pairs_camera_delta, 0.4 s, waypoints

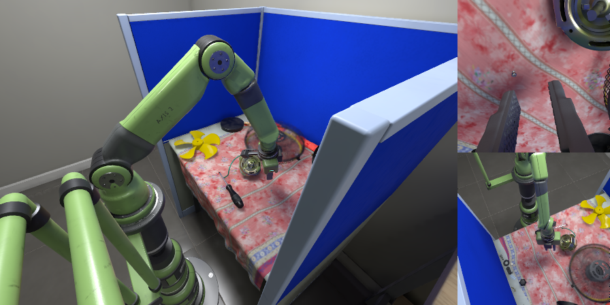R 155 85 754, 17 62 77, -8 -77 64, 30. Camera 645, 0 -76 -65

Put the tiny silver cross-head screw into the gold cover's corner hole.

position x=+15 y=+58 z=+23 rotation rx=-11.8 ry=-20.2 rz=-9.7
